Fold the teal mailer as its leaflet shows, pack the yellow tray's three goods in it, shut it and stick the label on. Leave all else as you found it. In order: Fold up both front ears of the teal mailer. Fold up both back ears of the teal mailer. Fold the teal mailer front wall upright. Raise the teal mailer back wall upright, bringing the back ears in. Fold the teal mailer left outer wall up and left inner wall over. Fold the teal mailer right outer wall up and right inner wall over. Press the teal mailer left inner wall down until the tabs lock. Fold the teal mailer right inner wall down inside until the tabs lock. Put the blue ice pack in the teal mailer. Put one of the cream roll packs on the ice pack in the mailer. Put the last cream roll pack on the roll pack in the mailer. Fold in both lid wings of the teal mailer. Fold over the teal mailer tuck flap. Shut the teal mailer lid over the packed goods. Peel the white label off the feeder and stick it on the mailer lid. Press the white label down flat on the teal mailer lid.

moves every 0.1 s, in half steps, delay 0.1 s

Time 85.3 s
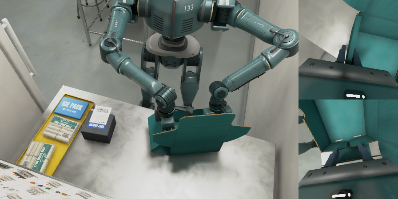C553 R516728379507600500508499400059e461667433 L571741378511591460401509493015e625656426

L507522497
L507524497
hold
hold
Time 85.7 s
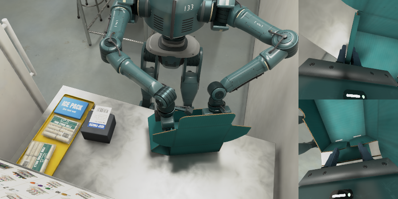C553 R516728379507600500508499400059e461667433 L571741378512591461401510493015e625657426

L507524497
L507526497
L507528497
L507530497
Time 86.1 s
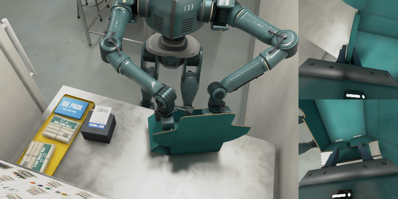C553 R516728379507600500508499400059e461667433 L571742378512591461401510493015e625657426

L507530497
hold
hold
hold
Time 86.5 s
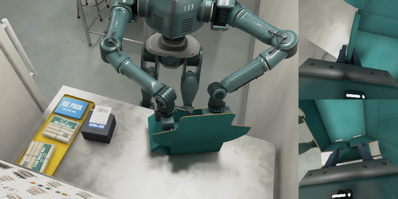C553 R516728379507600500508499400059e461667433 L571742378512592462401509493015e625657426

hold
L505520496496498495518
L503512495496498499500
L501504496495498504500
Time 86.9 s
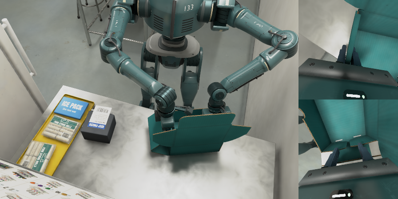C553 R516728379507600500508500400059e461667433 L571742378511592462401509492023e625657426

L497494493493500507500
L496486495493500510500
L496484495495500511500
L498488496497500508500
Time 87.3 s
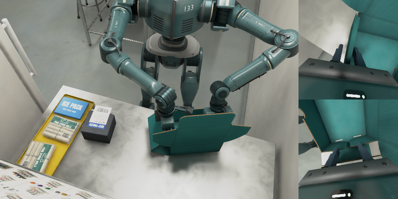C553 R516728379507600500508500400059e461667433 L570739378504591460400501492033e629657429

hold
hold
hold
hold
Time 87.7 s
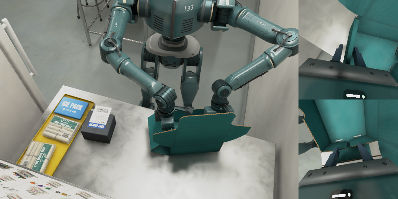C553 R516728379507600500508500400059e461667433 L570739377503591459400500492033e630657429

hold
L498504499
hold
hold
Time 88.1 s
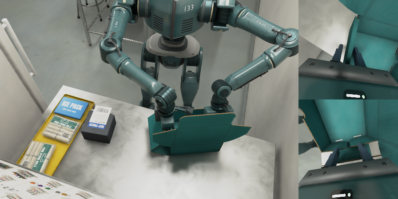C553 R516728379507600500508500400059e461667433 L570739378503591459400500492033e629657429

L501502498
hold
L500502500500500500494
L498504499500500503500
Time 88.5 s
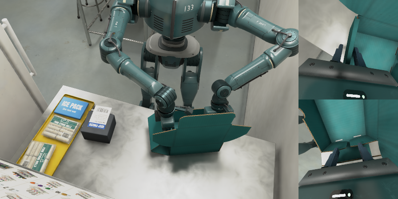C553 R516728379507600500508500400059e461667433 L570739378503591459400500492029e630657429

L500504497500500503494
L501502498500500503500
R499512502 L501502498499500502494
R499502502 L498502499500500500500
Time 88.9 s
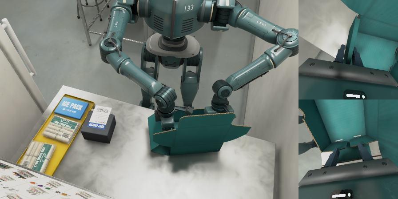C553 R516728379507600500508500400059e461667433 L570739378501591459400498492017e630657430

R502490501 L498502499501500498494
R518474503 L500500500500500500500
R535460503 L500498500500500500497
R532442503
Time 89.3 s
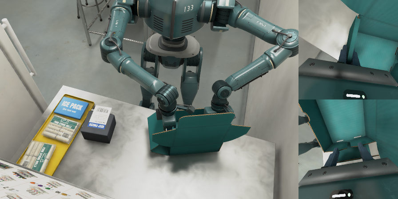C553 R519723379506600501508500400060e463665432 L570739378502591459400498492009e630657429

R515430503501502498508 L498500499
R490442507503514492500 L491500499499498502500
R473462510504526488500 L482500497499496502497
R461476507506532485500 L475500494
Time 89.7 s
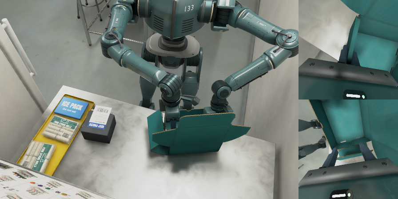C553 R518711380511599501497502400068e459659433 L568739377502591459400498491009e629658428

R458484500506532485500 L469500495500496500500e470496481
R457492494508532486500 L466500496e470496481
R457494491506532485500 L465500494502496501500e467496481
R458496487506532485500 L465500494502496501500e470500484
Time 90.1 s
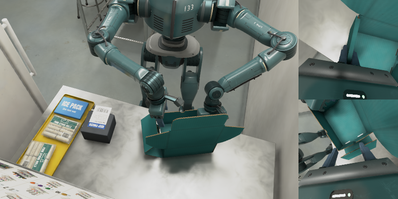C553 R509708380523597502473508404068e448660436 L561739376504591460401499488009e622657424

R458496487505532486500 L465500494499496502500e466506483
R457496484505532486500 L463502493499494502500
R457498484506532485500 L463500493
R457500484506532485500 L466500496500496500500
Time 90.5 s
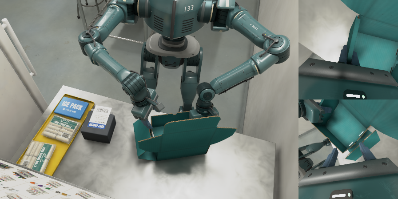C553 R500708377534594499452516414068e439663439 L553739374505591460401498484009e614658420

R458500483506532485500 L470500494500496500500
R458500483506532485500 L473500496
R457502481505532486500 L478500497499498502500
R457502481505532486500
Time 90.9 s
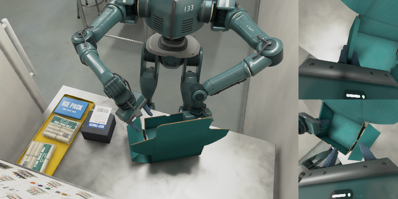C553 R490708373543590493435526429068e432665443 L547739373506591460402499482009e609658418

R457504481506532485500 L496500499
R460508481508532486500
R460512481506532487500
R462518481505532486500
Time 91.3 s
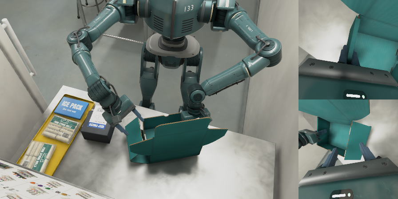C553 R481709369550585486423537448068e427668446 L547739373506591459402498482009e608659418

R466526483506532485500e478512517
R473532483506532485500e481514516
R479536485505534486500e482526519
R482542487505532486500e483530520
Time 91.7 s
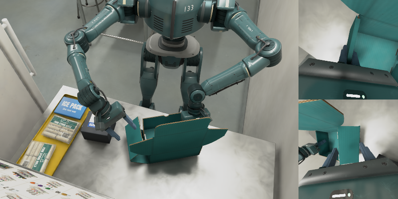C553 R475716365554580476417547471068e422672450 L547739373506591459402498482009e608658418

R484540488505530486500
R493526493503518492500
R500508497500506497500
hold
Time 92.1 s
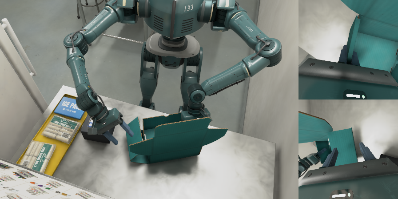C553 R473722363556577470417553483068e421676452 L547739373506591459402498482009e608658418

R500500500500500500500
hold
hold
hold
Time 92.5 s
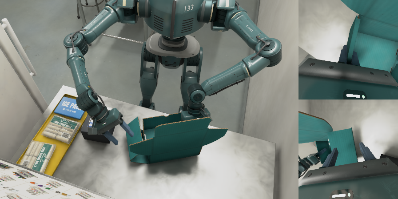C553 R473722363556577470417553484068e421676452 L547739373506591459402498482009e608658418

L500498500
hold
hold
R501518513500502500504
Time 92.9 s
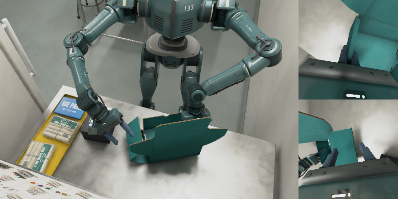C553 R473722363556577470417553483068e421676452 L547739373506591459402498482009e608658418

R504538522500502500508
R512544518501502496500 L500498500
R523538509501500491500
R537522507503500482500
